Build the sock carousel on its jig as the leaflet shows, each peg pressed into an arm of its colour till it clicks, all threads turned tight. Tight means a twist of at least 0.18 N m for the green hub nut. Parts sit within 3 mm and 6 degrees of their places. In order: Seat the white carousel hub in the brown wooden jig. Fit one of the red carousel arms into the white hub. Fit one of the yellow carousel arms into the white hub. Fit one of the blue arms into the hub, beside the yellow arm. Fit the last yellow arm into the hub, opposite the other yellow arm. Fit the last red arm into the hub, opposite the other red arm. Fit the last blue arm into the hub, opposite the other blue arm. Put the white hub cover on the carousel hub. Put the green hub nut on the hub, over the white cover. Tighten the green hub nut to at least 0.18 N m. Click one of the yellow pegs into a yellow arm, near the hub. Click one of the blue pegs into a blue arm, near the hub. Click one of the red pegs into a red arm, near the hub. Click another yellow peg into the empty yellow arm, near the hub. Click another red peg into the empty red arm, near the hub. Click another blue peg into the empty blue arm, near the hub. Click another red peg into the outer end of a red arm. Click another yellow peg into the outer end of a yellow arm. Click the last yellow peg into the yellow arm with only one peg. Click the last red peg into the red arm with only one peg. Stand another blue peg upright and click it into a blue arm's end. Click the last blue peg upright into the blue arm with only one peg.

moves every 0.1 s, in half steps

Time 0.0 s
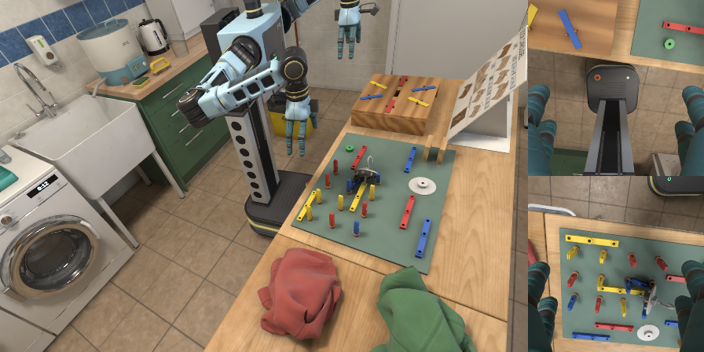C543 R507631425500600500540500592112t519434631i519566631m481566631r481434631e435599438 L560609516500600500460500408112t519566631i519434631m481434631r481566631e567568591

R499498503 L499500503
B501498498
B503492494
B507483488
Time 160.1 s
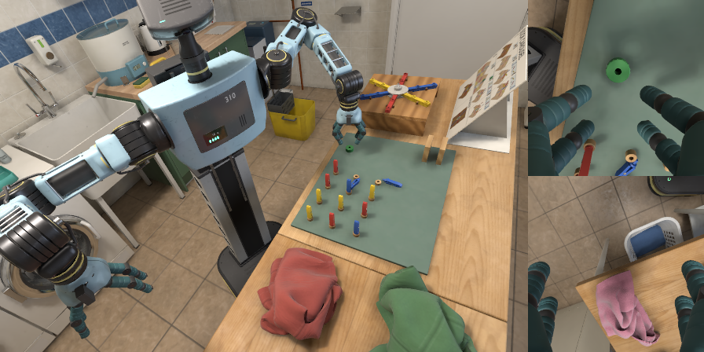C543 R400631314500600500581500559112t519434631i519566631m481566631r481434631e344599361 L550674470500600500597500477041t518529631i519471631m481471631r481529631e522589535

L503534503
L504558505
L504570505
L502568504
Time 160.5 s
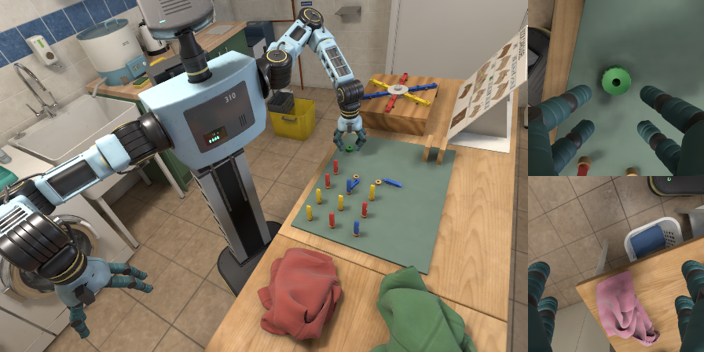C543 R400631314500600500581500559112t519434631i519566631m481566631r481434631e344599361 L551684470500600500597500477041t518529631i519471631m481471631r481529631e526590533

L499554503
L499532503
hold
hold
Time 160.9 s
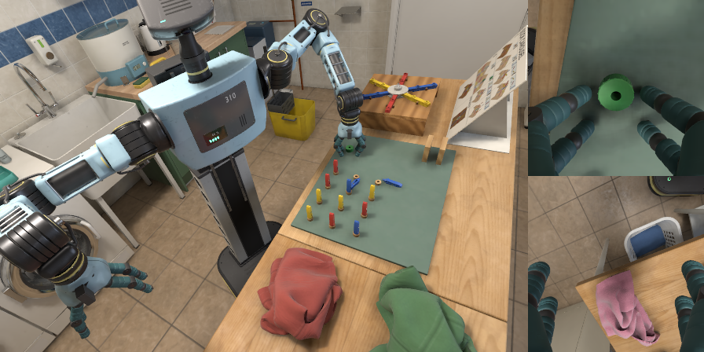C543 R400631314500600500581500559112t519434631i519566631m481566631r481434631e344599361 L551690471500600500597500477042t518529631i519471631m481471631r481529631e530591530

hold
Lt500494500i500506500m500506500r500495500
Lt500497500i500504500m500504500r500496500
Lt500486496i500520494m500520494r500480494
Lt500475490i500536483m500536483r500464484
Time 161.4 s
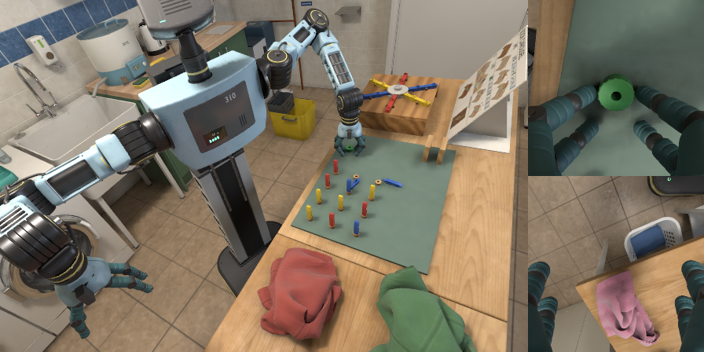C543 R400631314500600500581500559112t519434631i519566631m481566631r481434631e344599361 L551690471500600500597500477029t518523630i519478630m481478630r481522630e530591530

Lt500470485i500542474m500542474r500458475
Lt500473487i500539476m500528482r500472482
Lt500472487i500541475m500523485r500477485
Lt500473488i500540476
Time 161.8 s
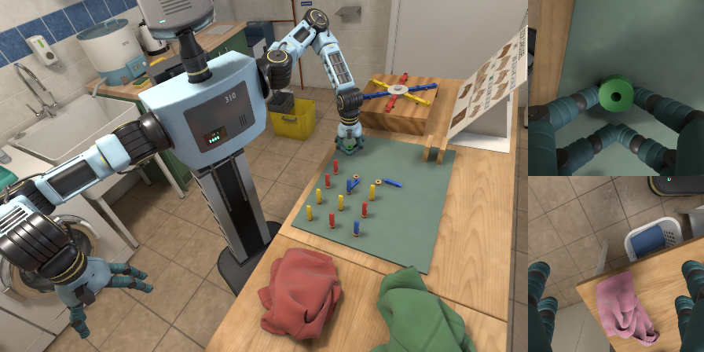C543 R400631314500600500581500559112t519434631i519566631m481566631r481434631e344599361 L551690471500600500597500477022t518519629i519481629m481495624r481505624e530591530

Lm500522486r500477486
Lt500475488i500539477r500478486
Lt501476490i500538479m500520488r500480488
L501488502500496500500t501478491i500535482m500518490r500483490e490502507
L502468505500494500500t500479491i500534482m500517490r500484490e475500513
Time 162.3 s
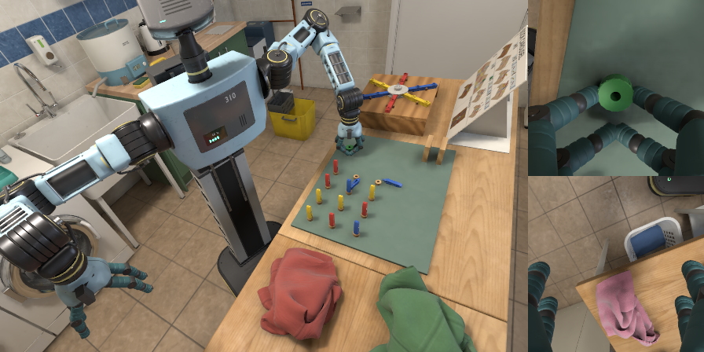C543 R400631314500600500581500559112t519434631i519566631m481566631r481434631e344599361 L551689471500600500597500478022t519519629i519480630m481495625r481505625e530591531

L515450519500476500500t500480492i500532484m500515491r500485491
L532440540500450500500t500481493i500531485m500513492r500486492
L551436563500420500500t500482493i500529486m500512493r500487493
L563436579500400500500i500529487r500488494e433494526
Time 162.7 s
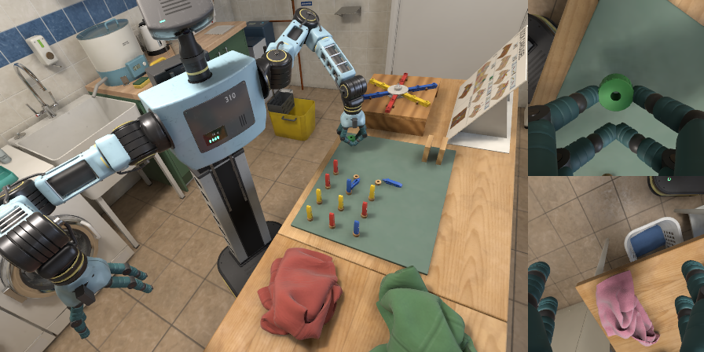C543 R400631314500600500581500559112t519434631i519566631m481566631r481434631e344599361 L555680476500600500600500502023t519519630i519480630m481495626r481506626e521589535

L571436588500390500500t500483494i500528488m500511494r500489494e443500520
L573438592500386500500i500527488e454504515
L573440592501384502500t500484494m500510495r500490495e469502510
L573446592500382500500i500526488e486502502
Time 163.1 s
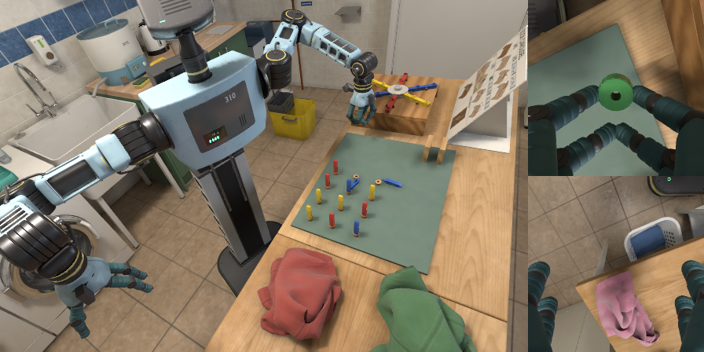C543 R400631314500600500581500559112t519434631i519566631m481566631r481434631e344599361 L567669491500600500578500563023t519519630i519480630m481495626r481506626e512590538

L575454591500382500500e496504502
L575464591502384499500m500509495r500491495e508502498
L575470591502384499500t499485495i501526489e518504496
L573472592502384499500
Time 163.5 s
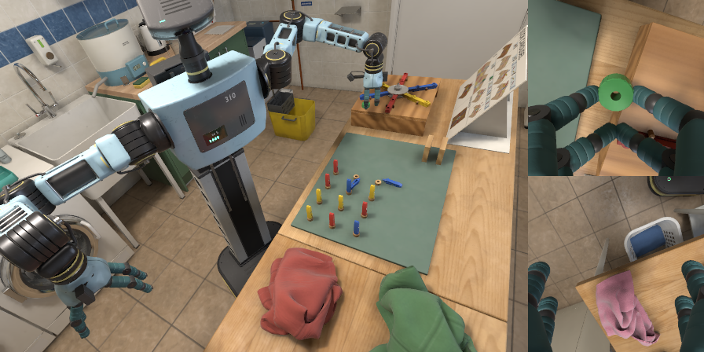C543 R400631314500600500581500559112t519434631i519566631m481566631r481434631e344599361 L580662506500600500520501598023t519519630i519480630m481495626r481506626e513590538

L573474592502384499500i501525489
L573474592502386499500e538500487
L575474591502386499500e547504483
L574474589502384499500m500508496r500492496e550506479
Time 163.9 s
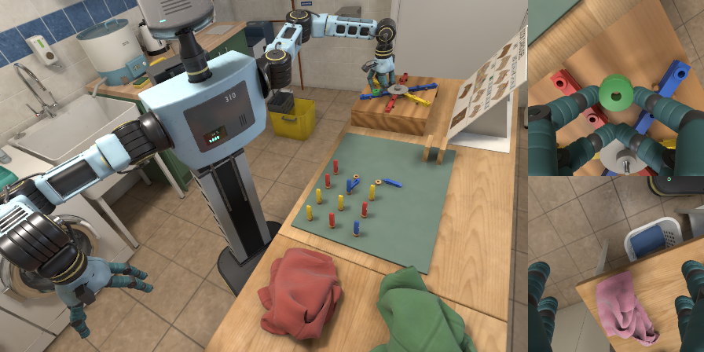C543 R400631314500600500581500559112t519434631i519566631m481566631r481434631e344599361 L593658522499600500453500588023t518520630i519480630m481495626r481506626e519590536

L573476588502386499500e556506474
L570480587504390498500e563508469
L558494574504406498500
L542510553504432498500
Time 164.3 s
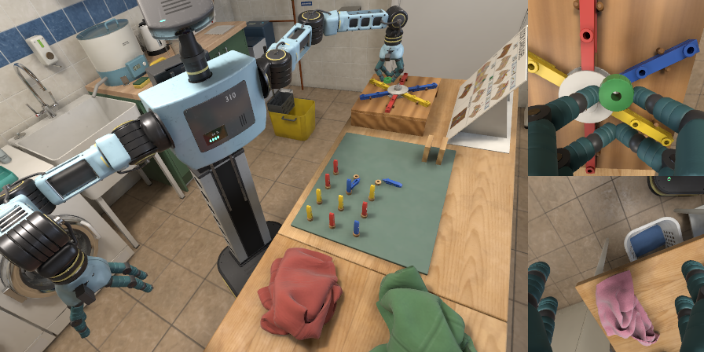C543 R400631314500600500581500559112t519434631i519566631m481566631r481434631e344599361 L605655536499600499409499542023t518520630i519480630m481494626r481506626e530592531

L524518533504460498500
L511514515
L502506505501494497500
hold
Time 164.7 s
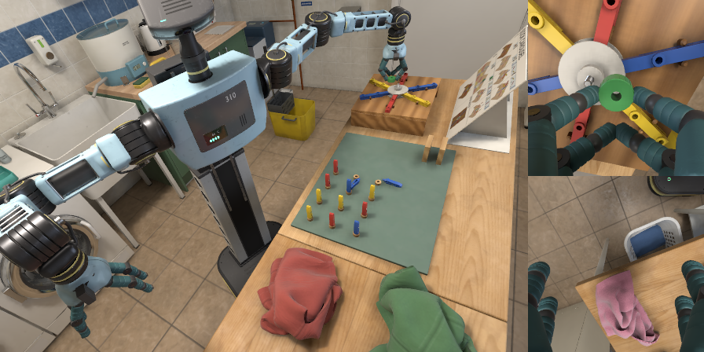C543 R400631314500600500581500559112t519434631i519566631m481566631r481434631e344599361 L608657540499600500403499526023t518520630i519480630m481494626r481506626e534593528

hold
L498498501502500499500
hold
hold
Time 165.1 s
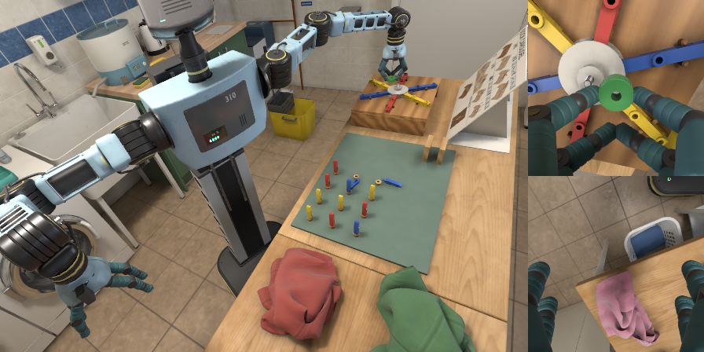C543 R400631314500600500581500559112t519434631i519566631m481566631r481434631e344599361 L608657540500600500403500526023t518520630i519480630m481494626r481506626e533593529

L512502497
L523504494499500498500
L533506489
L533506489501500497500
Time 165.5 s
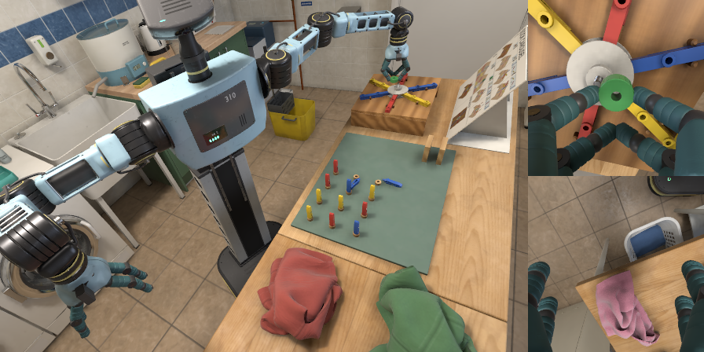C543 R400631314500600500581500559112t519434631i519566631m481566631r481434631e344599361 L611658540500600500403500525023t518520630i519480630m481494626r481506626e537594526

L525508493
L514508496
L504510498
L500512500
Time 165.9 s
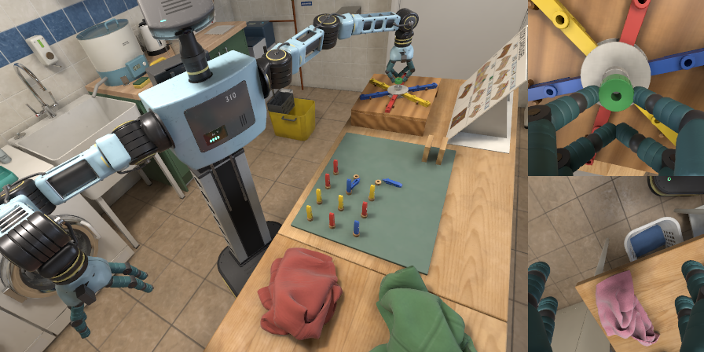C543 R400631314500600500581500559112t519434631i519566631m481566631r481434631e344599361 L615659538501600501403501525023t518520630i519480630m481494626r481506626e540595523

L498518501
L498520501
L498514501
L498506501
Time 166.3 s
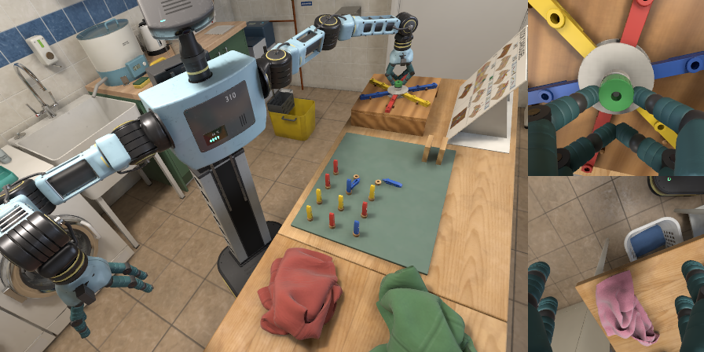C543 R400631314500600500581500559112t519434631i519566631m481566631r481434631e344599361 L615663538501600501403501525023t518520630i519480630m481494626r481506626e540595523

hold
hold
L502502499500526500500
L507502497500556500500
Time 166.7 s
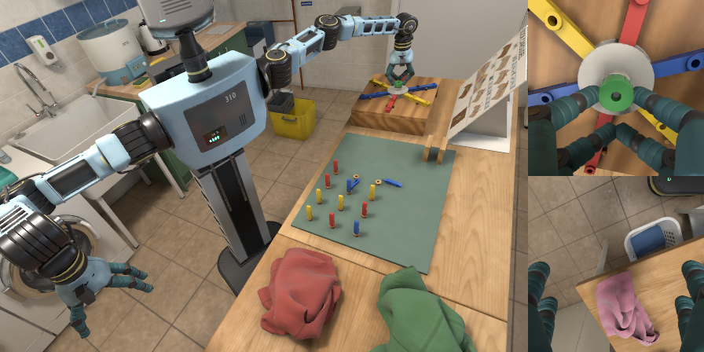C543 R400631314500600500581500559112t519434631i519566631m481566631r481434631e344599361 L615663538501600500405501532023t518519630i519480630m481494626r481506626e541595523

L512502492500592500500
L513500490500620500500
L513500485500636500500e513510490
L512502483500644500500e509512491
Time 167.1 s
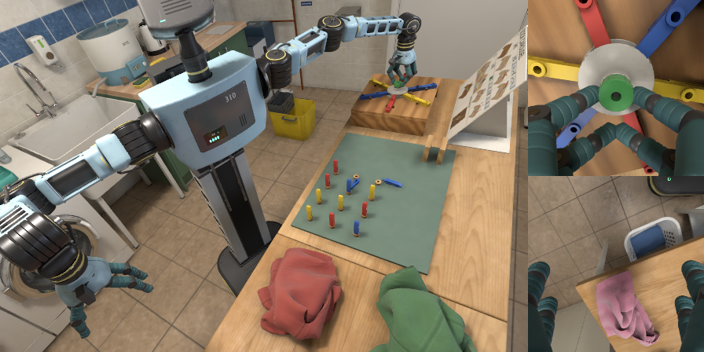C543 R400631314500600500581500559112t519434631i519566631m481566631r481434631e344599361 L618663536501600499447501585023t518520630i519480630m481494626r481506626e543596520

L509502481499644498500
L504502480499644498500
L497502479500644500500
L493502481502646499500
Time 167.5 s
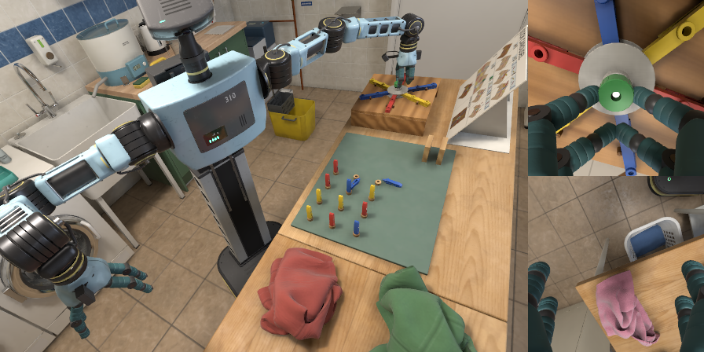C543 R400631314500600500581500559112t519434631i519566631m481566631r481434631e344599361 L618663532500600499529501596023t518519630i519480630m481494626r481506626e544597520

L488502483500646500500
L485500487499646498500e484500518
L482502489500644500500e482502519
L479502492500644500500e479504521
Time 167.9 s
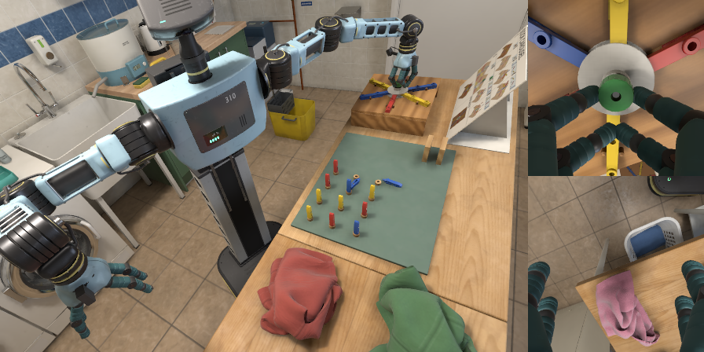C543 R400631314500600500581500559112t519434631i519566631m481566631r481434631e344599361 L616663530500600499587501550023t518519630i519480630m481494626r481506626e541597522

L477502497500644500500e481502520
L477500502498644501500e480500518
L478500506498644501500e481498515
L480502509498644501500e481500515
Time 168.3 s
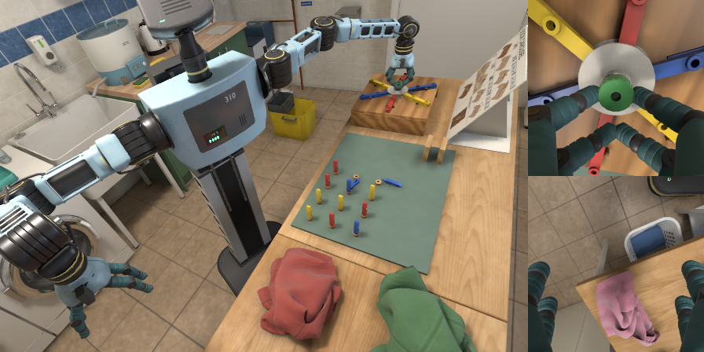C543 R400631314500600500581500559112t519434631i519566631m481566631r481434631e344599361 L612663530499600500591501458023t518519630i519480630m481494626r481506626e538597525

L482502515500644500500t501486495e484502514
L485502516500644500500e486504513
L489502520500644500500
L494502520500646500500
